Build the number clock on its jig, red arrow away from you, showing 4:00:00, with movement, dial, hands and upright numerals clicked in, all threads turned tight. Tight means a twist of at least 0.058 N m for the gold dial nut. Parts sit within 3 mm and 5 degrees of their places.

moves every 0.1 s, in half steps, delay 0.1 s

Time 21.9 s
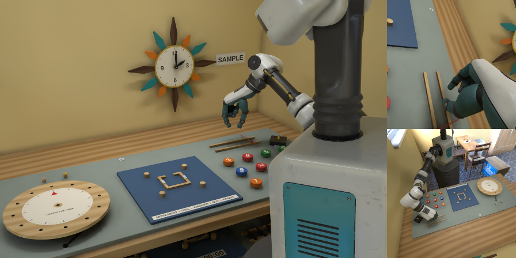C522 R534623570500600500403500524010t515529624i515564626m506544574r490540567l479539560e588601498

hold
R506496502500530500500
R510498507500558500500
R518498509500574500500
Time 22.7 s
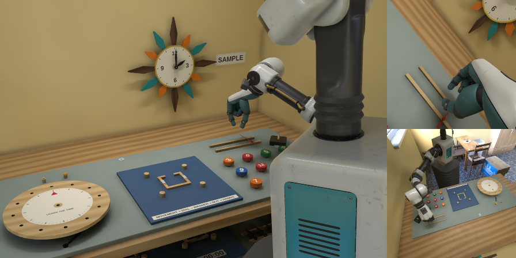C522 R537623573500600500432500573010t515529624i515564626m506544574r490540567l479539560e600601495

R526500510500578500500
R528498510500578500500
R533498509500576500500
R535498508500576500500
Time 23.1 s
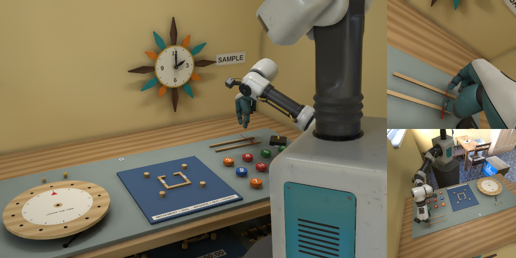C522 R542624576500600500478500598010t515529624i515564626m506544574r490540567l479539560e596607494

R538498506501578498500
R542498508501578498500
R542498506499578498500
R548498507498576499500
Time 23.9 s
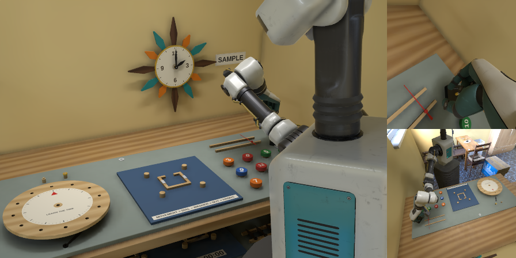C522 R559624580500600500574500568010t515529624i515564626m506544574r490540567l479539560e570611495

R559498504498570499500
R541496501499544498500
R518496497501518498500
hold
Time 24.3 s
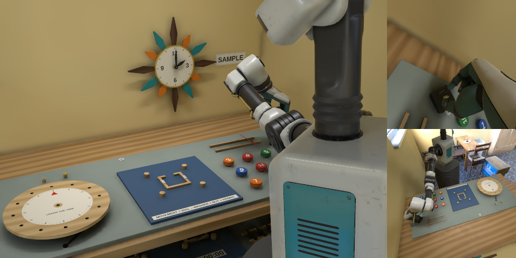C522 R570624582500600500596500529010t515529624i515564626m506544574r490540567l479539560e561600499

hold
R501496496500500500500
hold
hold
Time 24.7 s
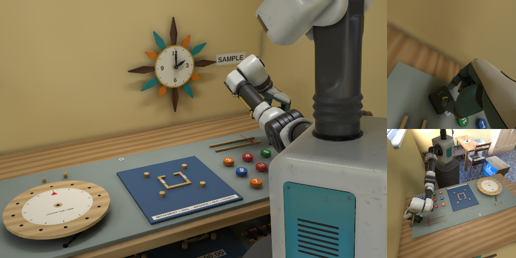C522 R571624582500600500596500528010t515529624i515564626m506544574r490540567l479539560e561601499

hold
R505508489
R509520484
R514528481500502500500
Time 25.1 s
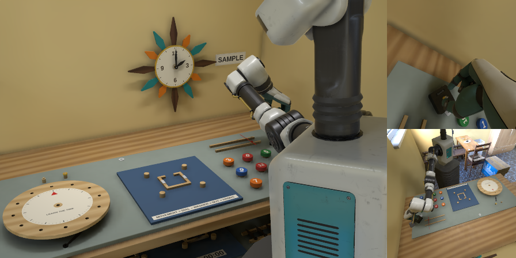C522 R571626581500600500596500528010t515529624i515564626m506544574r490540567l479539560e562601498

R513526483
R511526484
R508528486
R503528490
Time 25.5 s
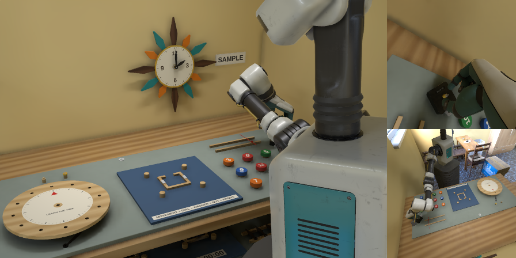C522 R573632579500600500596500527010t515529624i515564626m506544574r490540567l479539560e568607497

R502524494
R501514496
hold
R499500496499500502500
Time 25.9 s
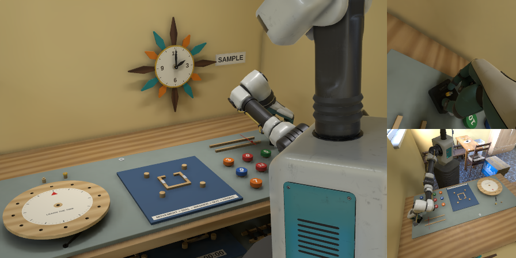C522 R573636578500600500596500527010t515529624i515563625m506544574r490540567l479539560e570610496

hold
Ri499501500
Rt500505500i500495500
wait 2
R499502496t500504500i501493499
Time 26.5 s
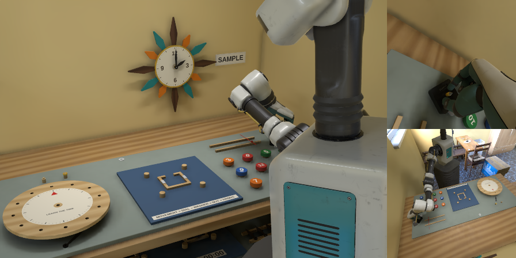C522 R574636578500600500596500527006t515532624i515562626m506544574r490540567l479539560e570610496

Rt500504500i501493499
Ri501493500
Rt500504500i501494500
Rt500499500i501493499
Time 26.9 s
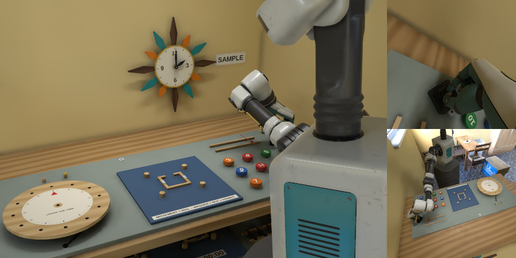C522 R574636578500600500596500527000t515536624i516557626m506544574r490540567l479539560e570610496

Rt500503499i501494498r500500499l500500499
Rt501508497i502490496m500500497r500500497l500500498
Rt501512496i502488495l501500497
Rm500500497r500500497
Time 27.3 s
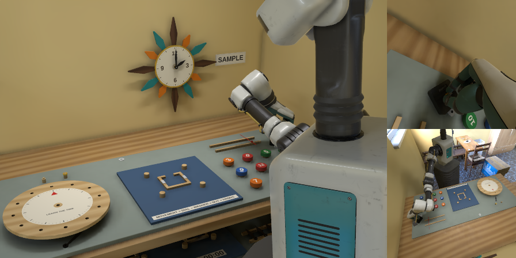C522 R574636578500600500596500526000t515536624i516555626m506544574r490540566l479539559e570610496

R497496497m500500497r500500497l501501497
R497488495m500500497r500500497
R499470496m500500497r500500497l500500498
R501448496t501508498i501493498m500500497r500500497l500500498
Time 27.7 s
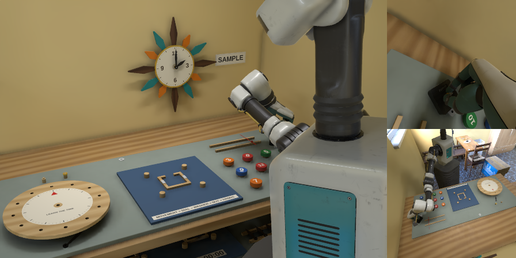C522 R573636578500600500596500527000t515537624i516554625m506544570r490540562l479540556e569610496

R501434496t501505499i501496499m500500497l500500498
R501434496m500500497r500501498l500501498
R501450496t501504499i501494498m500500499l500501499
R501474496r500502500
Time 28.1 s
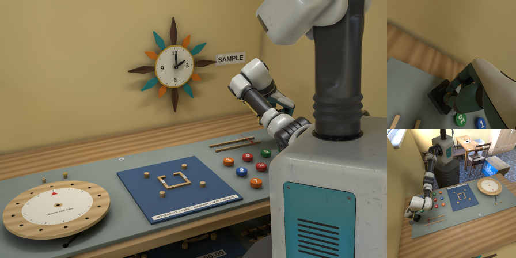C522 R573626578499600500596501527000t515537624i516555626m506544566r490540559l479540553e568605498

R501490496
hold
hold
R502492494
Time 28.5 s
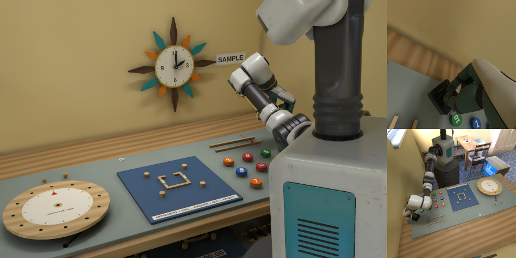C522 R573623578500600500596501527000t515537624i516555626m506544566r490542559l478541553e567604498

R502484494e496484499
R501472496e494470498
R501460496e493452496
R502452494e493444496
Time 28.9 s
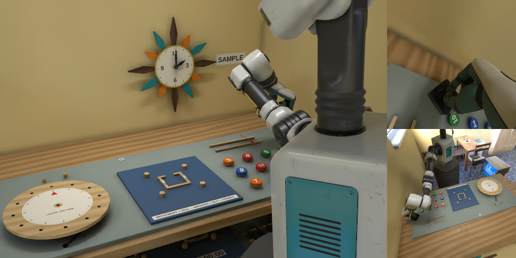C522 R573619578499600500596501527000t515537624i516555626m506544566r490542559l479541553e567601498

R501440496e491434495
R499442496t502506498i501495498m500500501l500500501e490434497
R499444496e490436497
R501450496e495440496
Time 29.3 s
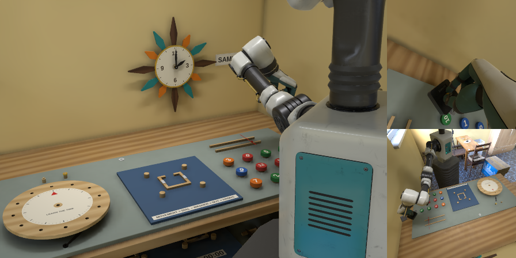C522 R573608578499600500596501527000t515537624i516555626m506544566r490542559l478541553e565590497

R501450496e495442496
R501454496e497444497
R499454496e495444496
R499456496e497444497
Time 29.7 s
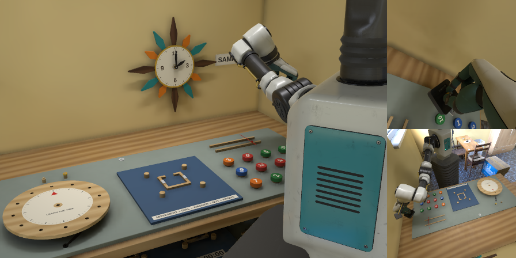C522 R573599578499600500596501527000t515538624i517555626m506544567r490542559l478541554e564579496

R501452496e497442497
R501452496e497442497
R502452494e497442497
R500450494e497442497
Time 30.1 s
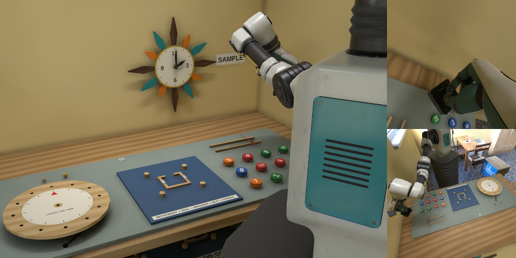C522 R573591578500600500596501527000t515538624i517555626m506544567r490542559l478541554e564568496

R501450496e499442498
R501452496e496444499
R501456496e496448499
R499458496e498450499
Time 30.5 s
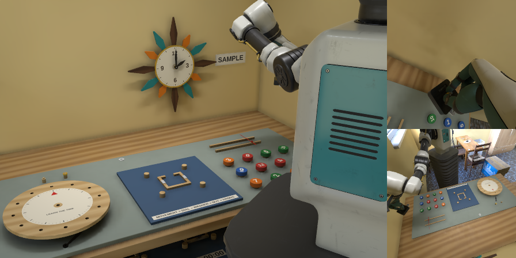C522 R573582579500600500596501527000t515538624i517555626m506544567r490542559l478541554e563558495

R500456494e498450499
R502458494e500450500
R502466494e501456498
R502480494
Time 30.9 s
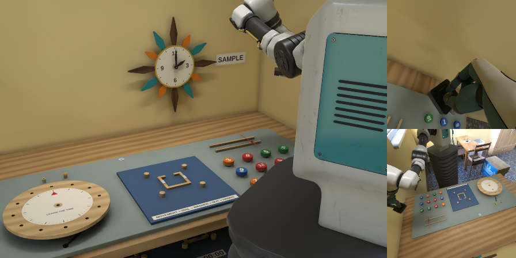C522 R573574579500600500596501527000t515538624i517555626m506544567r490542559l478541554e563549495

hold
hold
hold
hold
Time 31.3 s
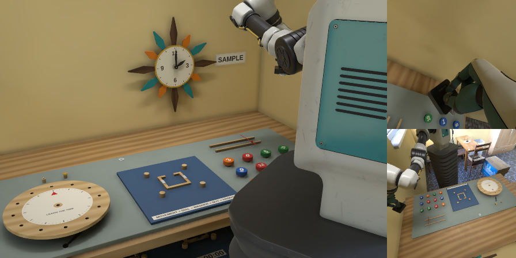C522 R573573578500600500596501527000t515538624i517555626m506544567r490542559l478541554e563546494

hold
hold
B501507500
B503518499
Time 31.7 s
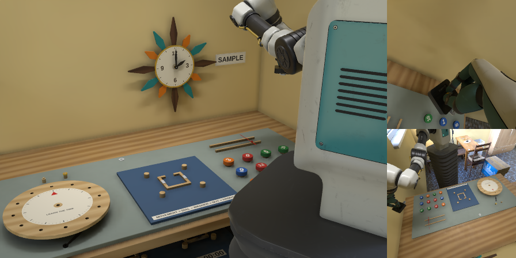C522 R573573578499600500596501527000t515538624i517555626m506544567r490542559l478541554e563546494

B504527498
B504524498
hold
hold
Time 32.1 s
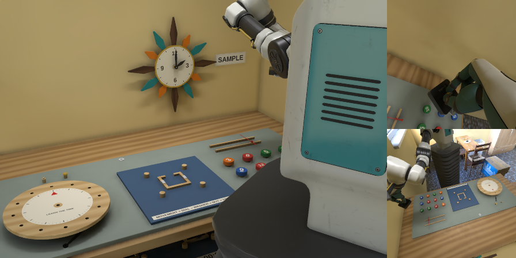C522 R566572570500600500596500526000t515538624i517555626m506544567r490542559l478541554e558547488

hold
hold
hold
hold
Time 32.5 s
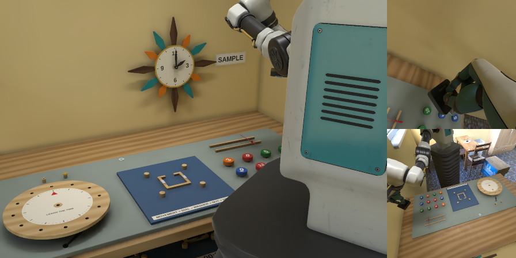C522 R570574573499600499597501526000t515538624i517555626m506544567r490542559l478541554e558546488

hold
hold
hold
hold
